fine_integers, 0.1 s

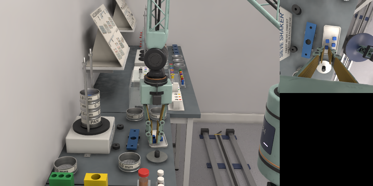R 578 -16 37, 0 0 -100, -100 -10 0, 17. Camera 594 1161 703, 3 -93 -37, -100 -4 0
57809,-1582,3654,-23258,21073,-10,1701

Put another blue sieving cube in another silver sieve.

57837,-1568,3649,-23250,21079,-9,1099
